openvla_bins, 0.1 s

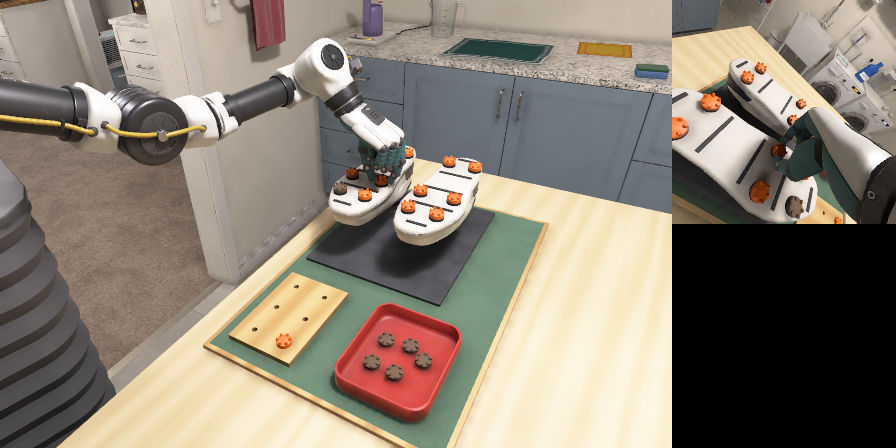R 85 -89 895, 4 83 56, 91 21 -37, 10, tips 14 29 124, 15 64 125, 7 45 63, -10 43 56, -22 42 51. Base. Camera 1445, -4 -83 -56

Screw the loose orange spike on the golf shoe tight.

128 128 128 128 104 111 35 128 126 128 128 130 128 128 128 128 128 128 128 128 128 128 128 128 128
